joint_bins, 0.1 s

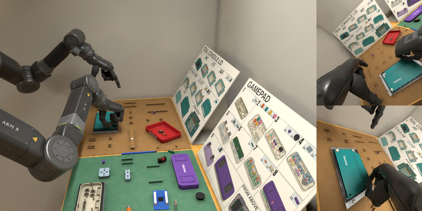R joints 44 4 -60 93 16 -82 42, 463 86 19, 0 0 -100, 92 39 0, 0, tips 17 40 105, 20 50 106, 6 44 66, -10 42 59, -22 41 54. L joints 33 37 -15 115 44 -93 13, 479 248 129, 0 0 -100, -96 29 0, 72, tips 15 12 123, 16 -106 123, 7 -43 75, -10 -41 66, -21 -38 59. Torso joints 332. Base. Camera 279 -889 538, 33 85 -41, 93 -36 -1

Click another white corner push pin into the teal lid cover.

128 128 128 129 128 128 128 0 128 130 128 128 127 128 128 129 128 128 129 127 128 128 128 128 128 128 128 128 128 128 191 128 128 128 128 128 128 128 128 128 128 128 128 128 128 128 128 128 128 128
